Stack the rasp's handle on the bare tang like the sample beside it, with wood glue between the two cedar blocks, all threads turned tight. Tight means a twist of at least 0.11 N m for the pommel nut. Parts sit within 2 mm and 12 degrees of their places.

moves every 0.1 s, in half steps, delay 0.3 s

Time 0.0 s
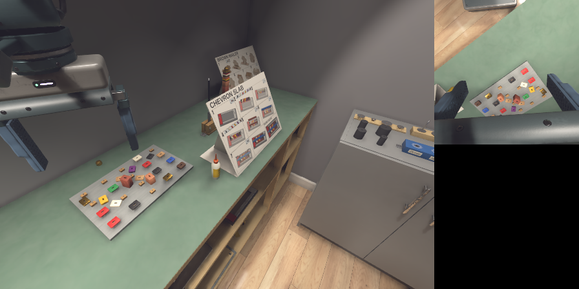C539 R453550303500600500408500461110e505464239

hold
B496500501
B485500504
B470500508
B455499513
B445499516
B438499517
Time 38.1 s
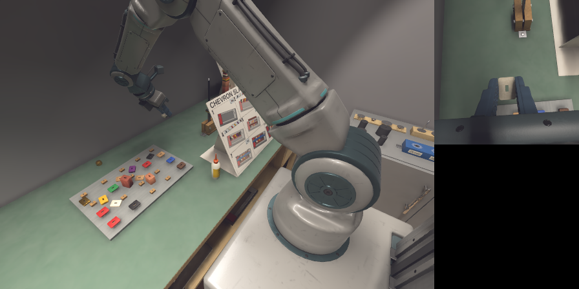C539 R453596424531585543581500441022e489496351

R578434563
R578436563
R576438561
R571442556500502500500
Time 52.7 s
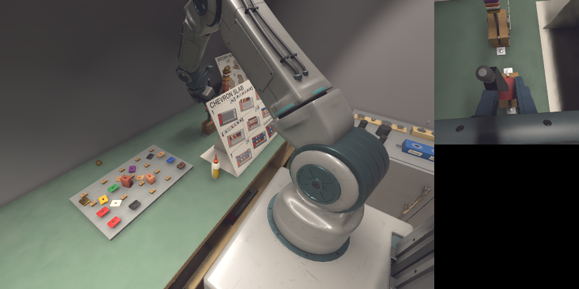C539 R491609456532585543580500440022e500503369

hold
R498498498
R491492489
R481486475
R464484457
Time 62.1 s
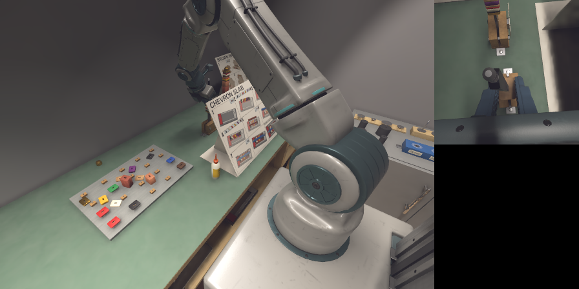C539 R490608456532585543580500440022e500502369

R500500500
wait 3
R500500500500500500510
R500500500500500500509
hold
hold
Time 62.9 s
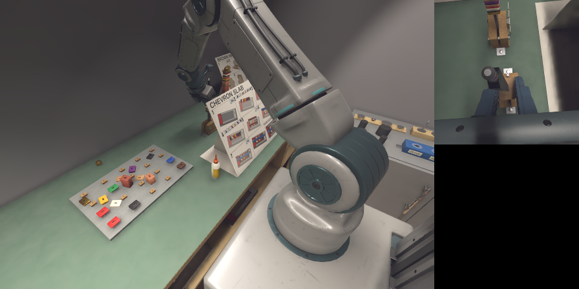C539 R490608456532585543580500440026e500503369

R497498495
R488492484
R473488466
R453484445500496500500
R435488428500488500500
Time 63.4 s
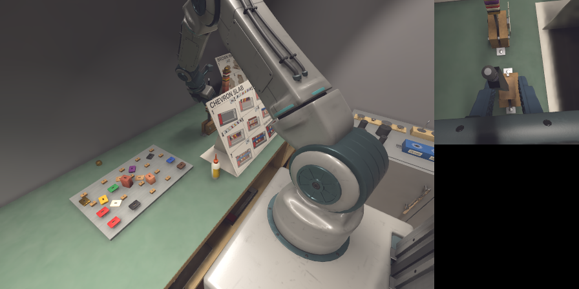C539 R490608456532585543580500440031e499502368

R424498421500480500500
R420508420500476500497
R420518422498474500500
R418522422498470500500
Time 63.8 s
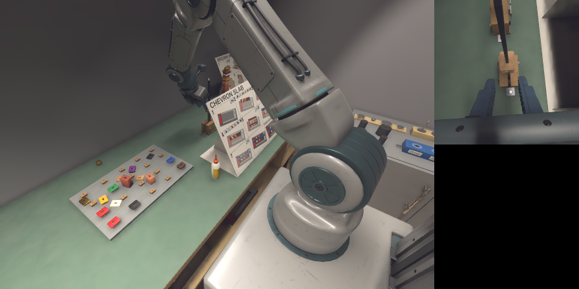C539 R482605446531585544582500442031e496498361

R418524422500468500500
R416524422500468500500
R416526422500468502500
R418526422498466502500
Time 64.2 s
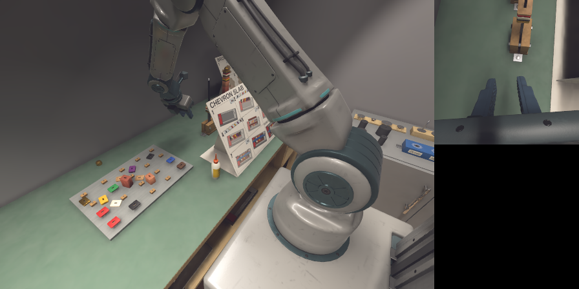C539 R466608429522585548591500459028e490496351

R418524422500466500500
R418524422500468500500
R416526420500468500500
R418526422500470500500
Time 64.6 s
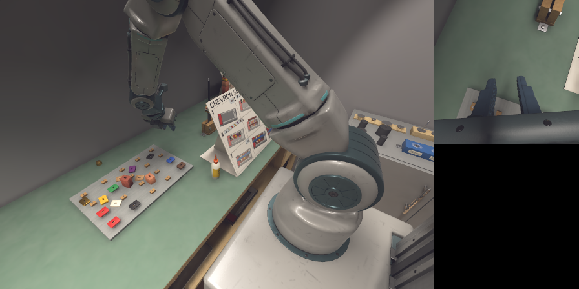C539 R449613413510585552598500481028e483496342

R418528424500470500500
R423534429500472500500
R436542440500476500500
R454548457500484500500
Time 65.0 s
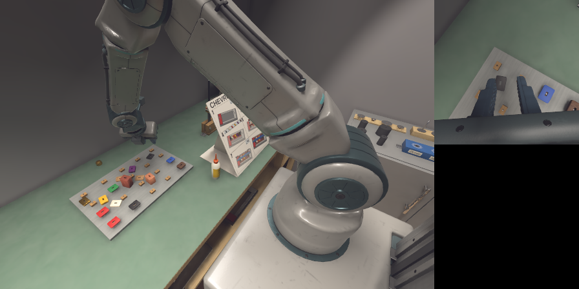C539 R430619395497585553600500506028e475501331

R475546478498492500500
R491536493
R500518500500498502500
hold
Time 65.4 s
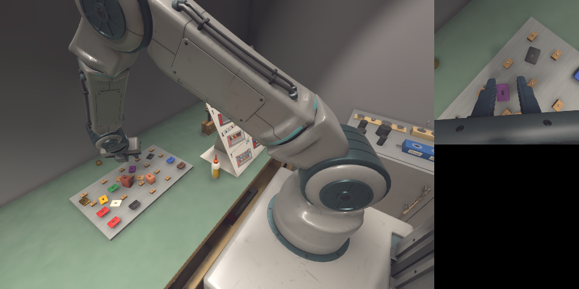C539 R419626384490585552598500520028e470506327

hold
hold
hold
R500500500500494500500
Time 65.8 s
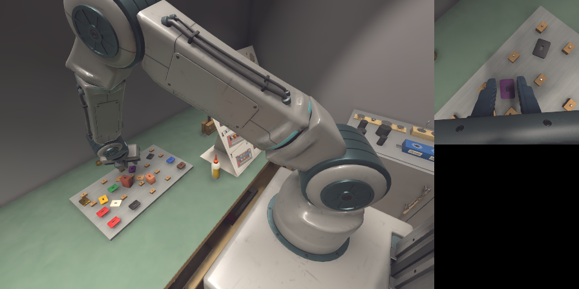C539 R418631383488585552598500522028e467510325

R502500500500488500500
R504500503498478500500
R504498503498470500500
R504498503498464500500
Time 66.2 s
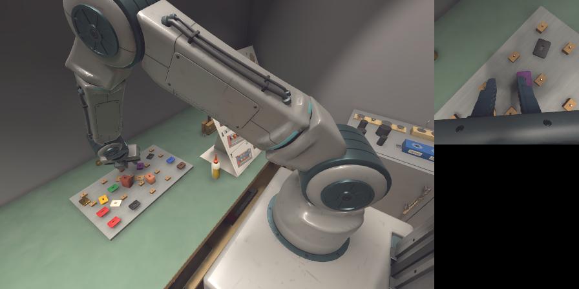C539 R418631383487585551597500524028e468509325

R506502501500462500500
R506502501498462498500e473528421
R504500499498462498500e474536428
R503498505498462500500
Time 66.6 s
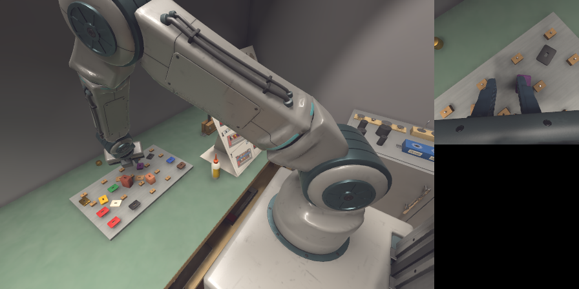C539 R418631384478585547591500541028e468508322

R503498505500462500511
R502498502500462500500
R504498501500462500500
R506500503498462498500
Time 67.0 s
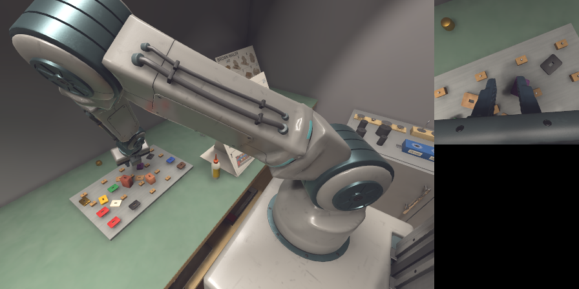C539 R420632384467586539577500564028e463514308

R504500503498462498500
R504500503500462498500
R504500503500462500500e495512520
R504502501498462500500
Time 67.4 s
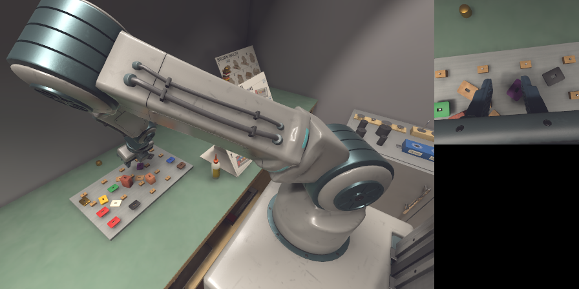C539 R420631384459587528557500582039e461517308

R506502503498462498500
R506500503500462498500
R506500503500462498500
R504500501500462498500
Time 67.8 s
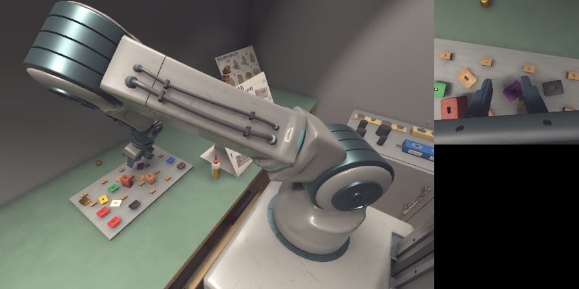C539 R421631384453587516533500595039e460519313

R506500503500462498500
R506500503498464498500
R506500503498466498500
R504500501500474500500e498512516
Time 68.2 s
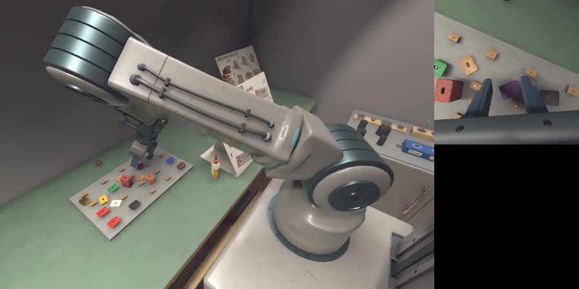C539 R422631385452588503506500600039e461521319

R502500500500482500500
hold
R500500502
hold
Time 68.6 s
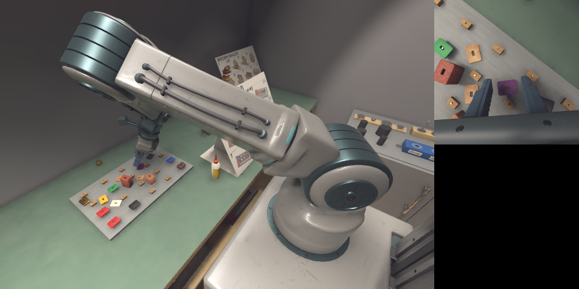C539 R423631386453588492483500599039e461523324

hold
R500514498
R502526498
R502530498
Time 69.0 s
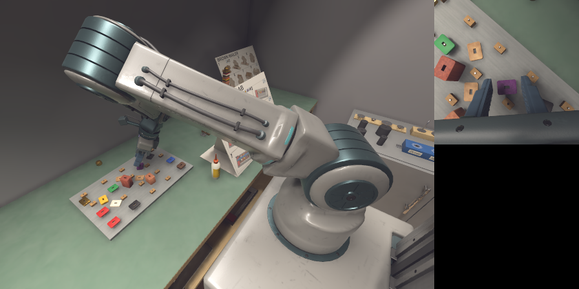C539 R423631386454588490479500598039e460523325

R500524500
R500516500
R500512500
hold
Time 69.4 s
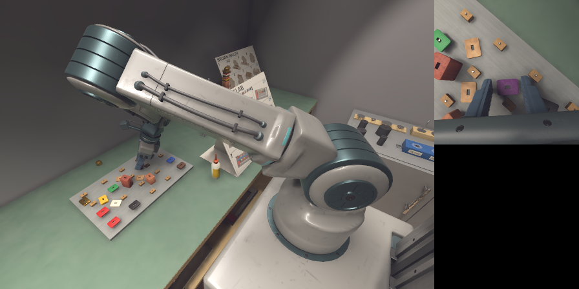C539 R423636385454588490479500598039e460526325

hold
hold
R500500500500500500485
hold
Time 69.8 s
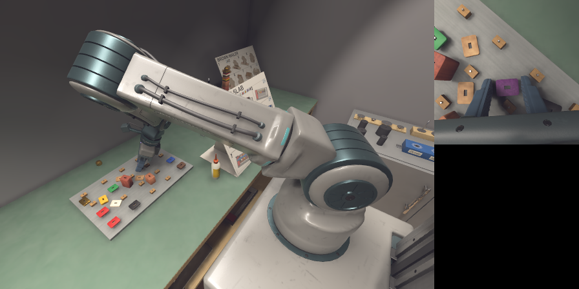C539 R423638385454588490479500598039e459528326

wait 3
R500500500500500500490
hold
hold
R500482500
R503460505500502500500
R516434514500504500500
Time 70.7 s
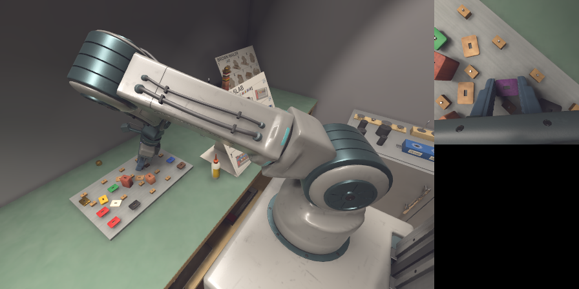C539 R423638385454588490479500598030e459528326

R532420529500508500500e520450499
R548418545498514500500e525448506
R561424557498520500500e528454516
R567432566500524500500e529458522
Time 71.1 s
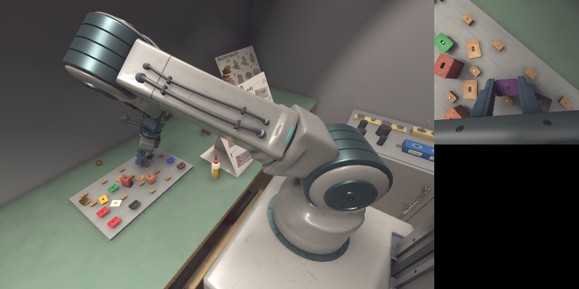C539 R426627388453588492482500598030e462519325

R571438569500524500500e527462524
R573440569500526500500e527466526
R573440571500528500500
R573440571500528498500
